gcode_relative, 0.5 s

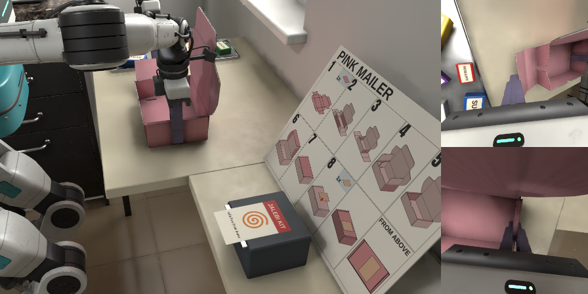R 469 -128 23, 0 2 -100, -1 -100 -2, 9. L 474 215 61, 0 -42 -91, -1 -91 42, 0. Base. Camera 337 -970 607, 22 78 -59, 96 -27 1

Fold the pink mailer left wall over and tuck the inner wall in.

T1 G91 G1 X0.8 Y0.2 Z-0.1 A-1.4 B0.0 C0.1 S0.4
T2 G91 G1 X-0.6 Y-53.3 Z45.7 A13.2 B0.0 C0.1 S0.0
